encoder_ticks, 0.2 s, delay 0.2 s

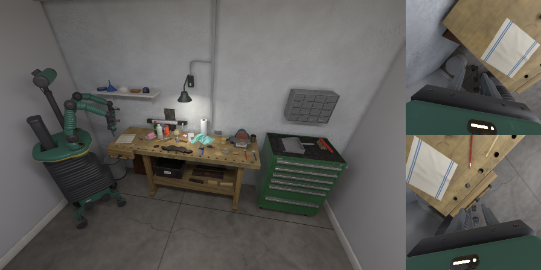R joints -4 10 -3 120 1 51 -7, 411 -191 183, -1 0 -100, 13 -99 0, 46. L joints -1 27 3 97 -2 56 -14, 511 175 169, -1 0 -100, -31 -95 0, 46. Torso joints 676. Base. Camera 174 -1995 1163, 54 65 -53, 77 -64 0
1999,2162,2009,3408,2056,2624,1967,46,2041,2358,2082,3150,2028,2686,1890,46,676,0,0,2048

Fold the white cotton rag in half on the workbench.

1976,2222,2044,3369,2050,2596,1906,35,2051,2418,2149,3094,1986,2684,1668,35,676,0,0,2048
